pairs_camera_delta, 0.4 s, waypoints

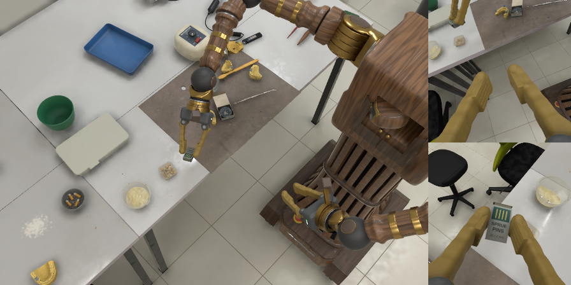R -70 23 1274, -20 96 18, -94 -24 24, 25. L 201 130 1114, -49 -32 81, 82 -49 30, 22. Camera 1272, 1 -47 -88

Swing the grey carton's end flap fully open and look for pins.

R: position x=+50 y=+7 z=-17 rotation rx=-3.3 ry=-10.6 rz=-16.3 grip=-3 | L: position x=-34 y=-25 z=+14 rotation rx=-0.1 ry=-0.2 rz=-0.2 grip=-13
